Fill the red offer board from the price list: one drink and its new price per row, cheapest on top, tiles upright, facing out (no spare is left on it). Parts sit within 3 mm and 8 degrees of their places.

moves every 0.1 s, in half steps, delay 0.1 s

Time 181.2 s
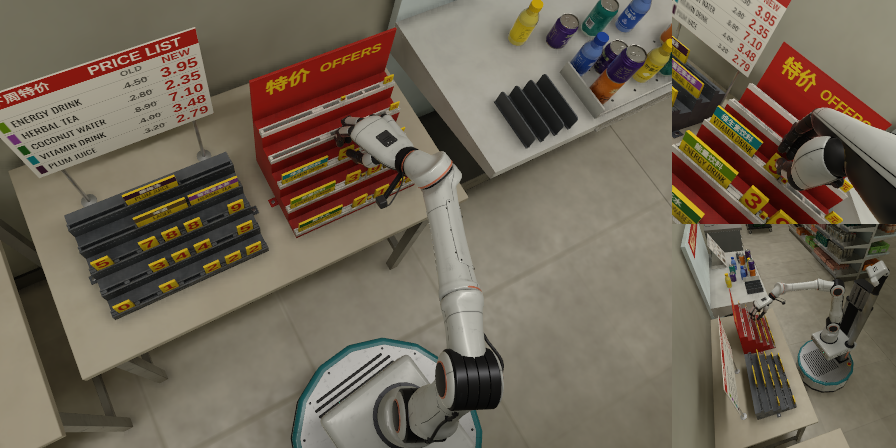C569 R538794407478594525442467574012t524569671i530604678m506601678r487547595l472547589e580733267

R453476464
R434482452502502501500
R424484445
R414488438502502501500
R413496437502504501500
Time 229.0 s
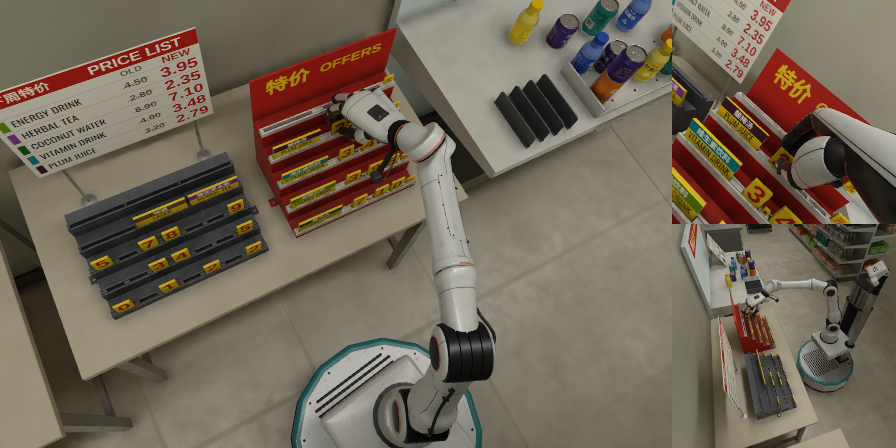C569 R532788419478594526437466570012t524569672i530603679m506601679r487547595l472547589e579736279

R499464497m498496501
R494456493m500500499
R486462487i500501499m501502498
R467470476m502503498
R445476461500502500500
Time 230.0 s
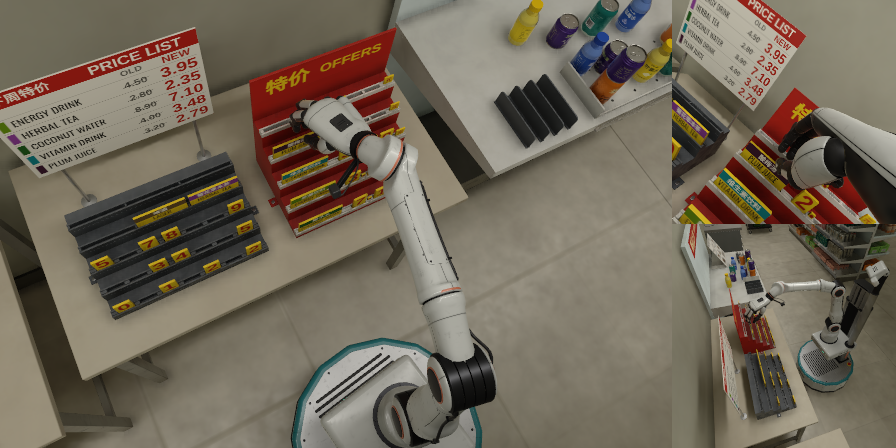C569 R508776403479594527440466572012t524569672i530604678m505601678r487547595l472547589e577733268

R408502437502502501500
R409506440501504503500
R410510438501504503500
R408516437501504503500
R408516437501504503500
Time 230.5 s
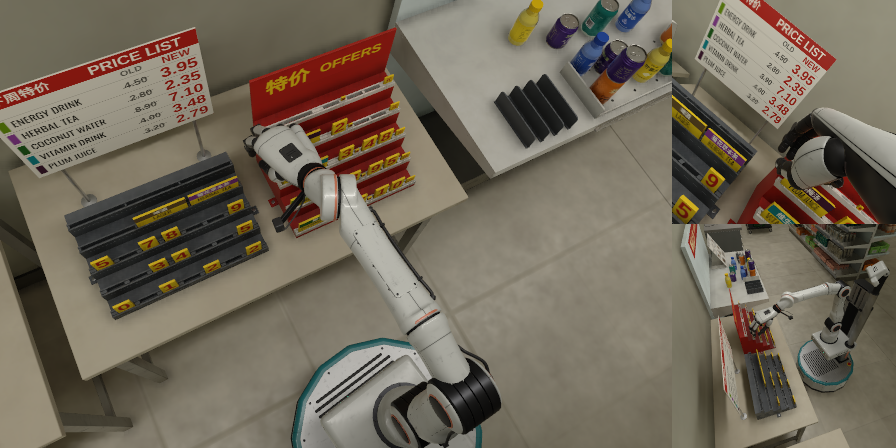C569 R483778387479593529443464574012t524569672i530604678m505601678r487547595l472547589e577733261

R412522439499504502500
R412524439500504504500
R411526440500504504500
R409528440
R411530440499502502500
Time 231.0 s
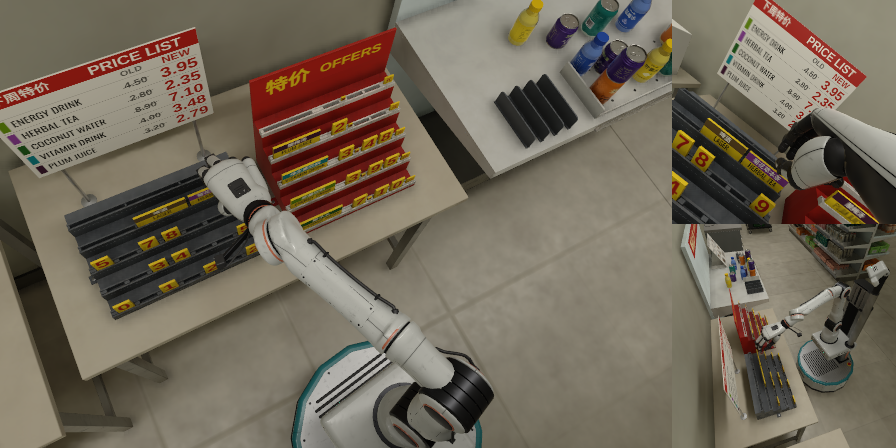C569 R459785370479593531447463576012t524569672i530604678m505601678r487547595l472547589e574733261

R411532440501504503500
R414534442
R416538443501502503500
R419542447
R422544450499502502500
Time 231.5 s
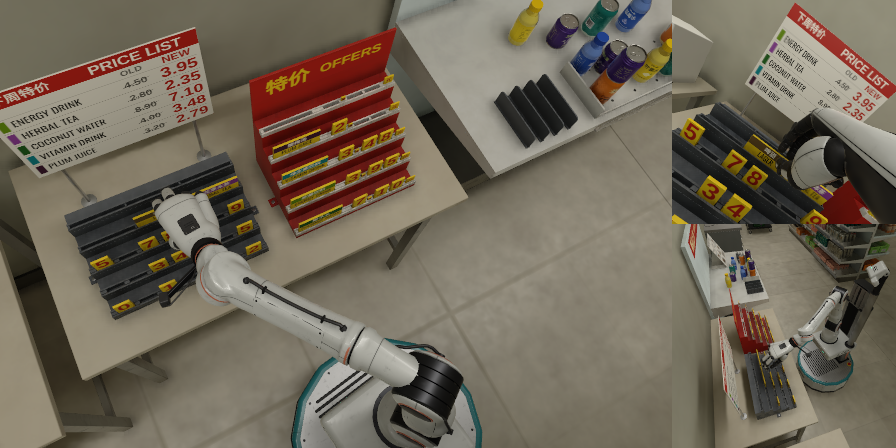C569 R434795354479592532449462577012t524569672i530604678m505601678r487547595l472547589e563735265

R434546458
R447548466
R473544483
R494540495
R504532500
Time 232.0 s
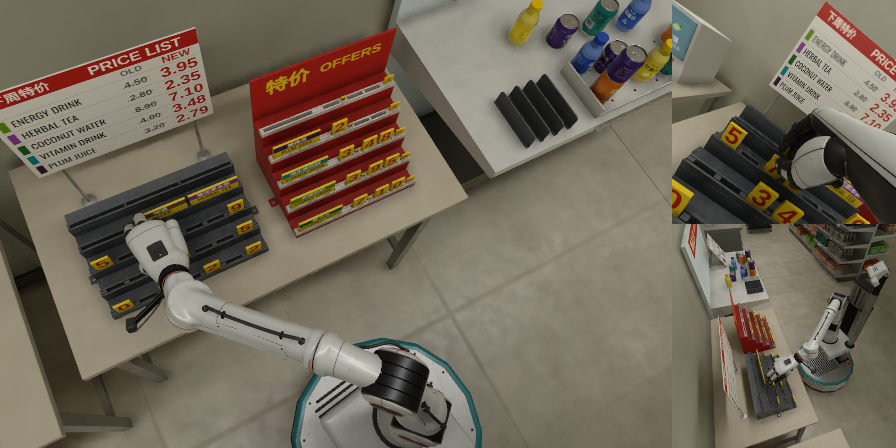C569 R420808346480592532450462578012t524569672i530604678m505601678r487547595l472547589e550739267

R504520500
R503508499
R502500501
hold
hold
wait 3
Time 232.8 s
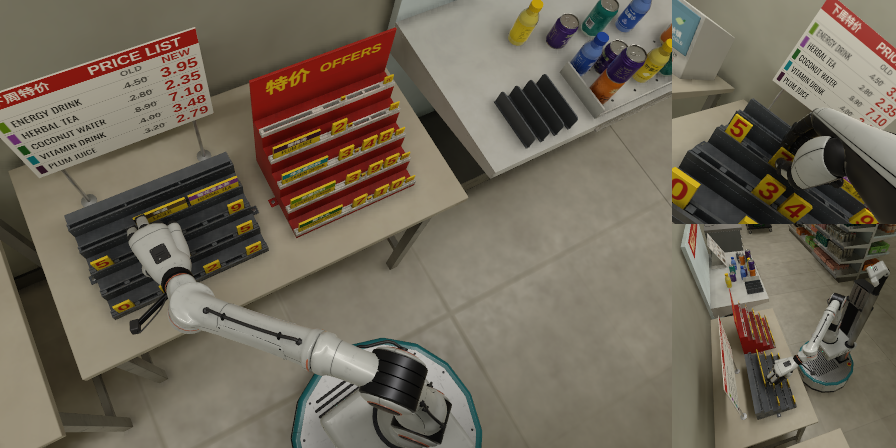C569 R420812346479592532450462578012t524569672i530604678m505601678r487547595l472547589e549739267

R504496500
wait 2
R503498499
hold
Rt502508496i501494501m500493501
hold
Ri501494501m500493502
Rt501504498i500494500m500493501
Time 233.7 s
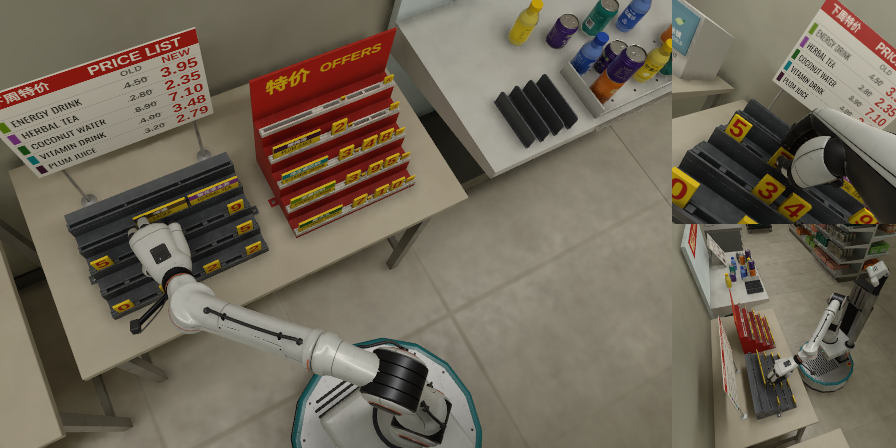C569 R421812346479592532450462578002t525575669i531600679m505596679r487547595l472547589e549739267

Rt501506497i500494500m499493501
Rt502508496i500494500m499493500
Rt502510495i500494500m499491499
Rt502512494i500494500
Rt502513492i500494500
hold
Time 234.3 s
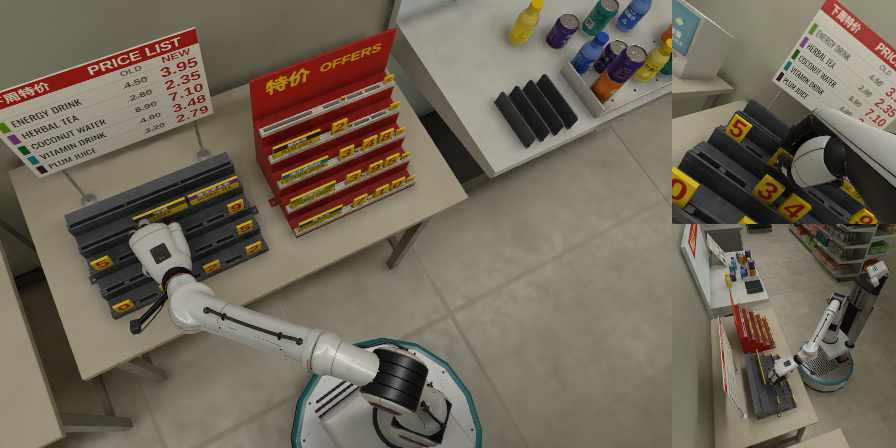C569 R420812346479592532450461578000t526576669i531597681m504592682r487547595l472547589e549739267

hold
R503478499
R503456499
R504436497
R507430499
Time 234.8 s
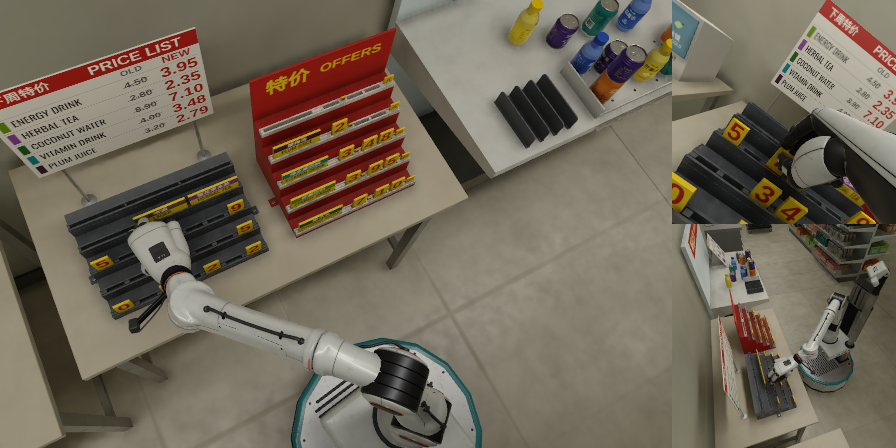C569 R420808346479592532450461578000t526577667i532597681m503591682r487547595l472547589e550739267

R514428502t499500501
R526426510t498500501
R542430518500498500500t498502500
R559436525t497504500
R571444531t497506499
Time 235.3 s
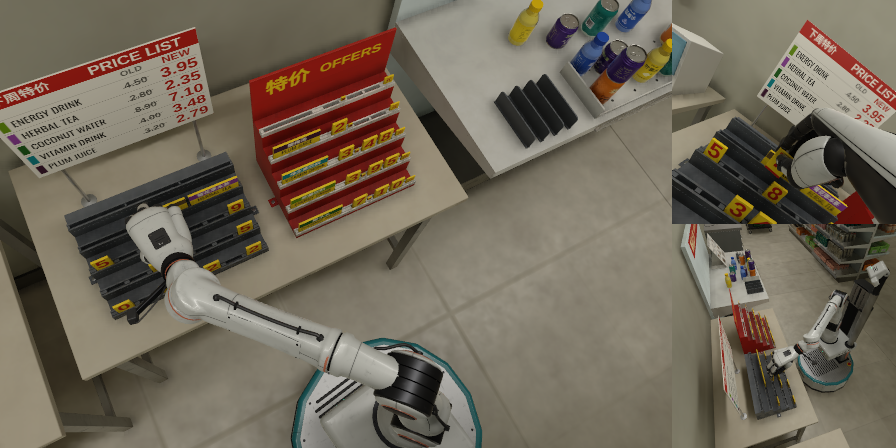C569 R426789348479592532450462577000t526575669i532596681m503590682r487547595l472547589e556736265

R582452536t496507498
R591458541500498500500
R597462543
R598468546501498498500
R600474547
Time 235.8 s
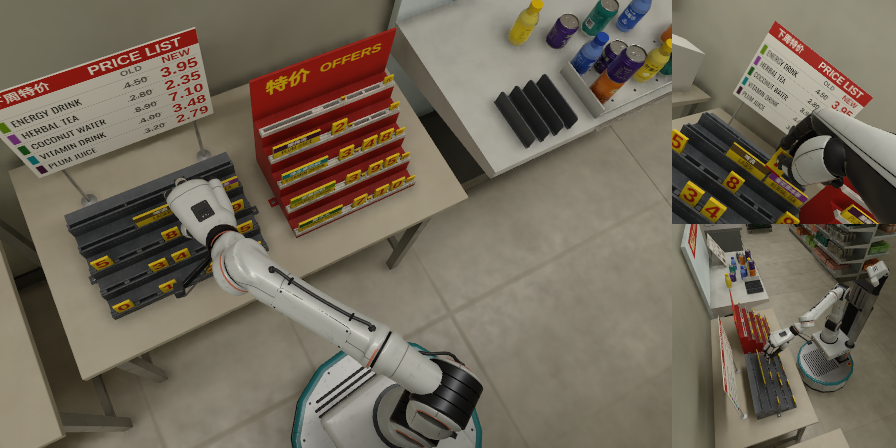C569 R448777358478592532449461577000t525576670i531598682m503591683r487547595l472547589e572733261

R603478548
R599482549500498500500
R599486549
R602488550499500497500
R602492550499500497500
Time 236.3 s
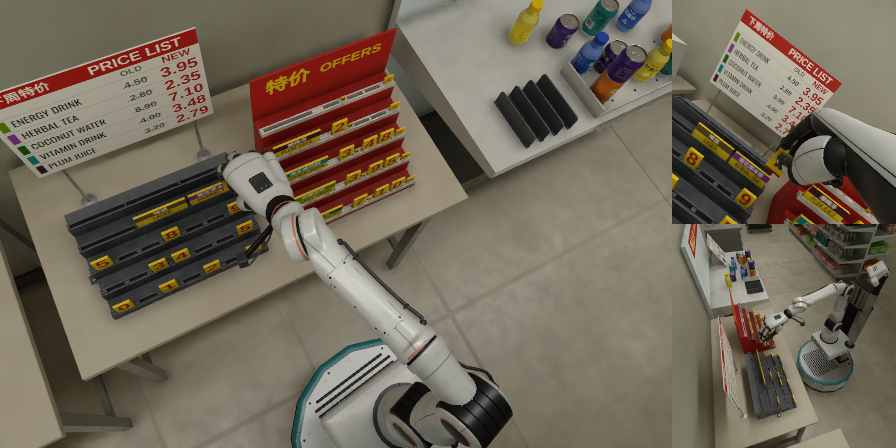C569 R474771371477592531447461575000t525576670i531598682m503591683r487547595l472547589e582732254

R600494551
R599496553501498498500
R599496553
R598500555
R596502554499500497500
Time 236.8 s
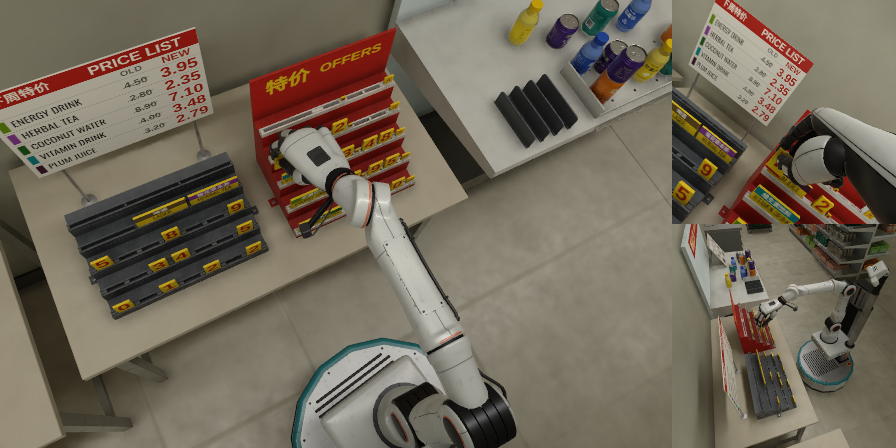C569 R501770386477592530445462575000t525576670i531598682m503591683r487547595l472547589e583732251

R596502558499498497500
R594504559
R594506564501500498500
R588508566501500498500
R581510567
